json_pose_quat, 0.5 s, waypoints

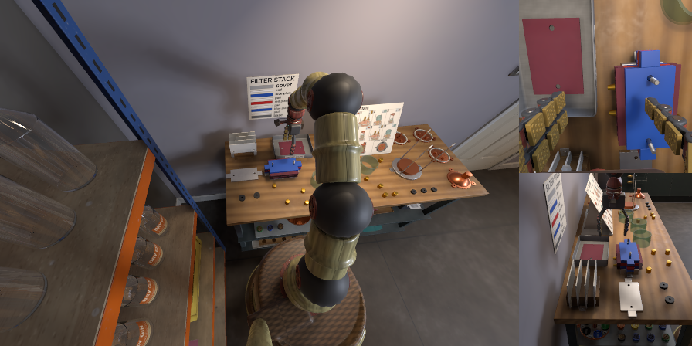R 645 -223 152, 0 -1 -100, -97 24 0, 99. Base. Camera 46 165 925, 52 -19 -83, -34 -94 0
{"arm": {"position": [0.645, -0.223, 0.152], "rotation": [0.001, 0.618, -0.786, 0.003], "gripper": 0.099}, "base": [0.000, 0.000, 0.000]}

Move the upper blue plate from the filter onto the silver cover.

{"arm": {"position": [0.582, -0.166, 0.119], "rotation": [-0.001, 0.610, -0.793, -0.004], "gripper": 0.096}}
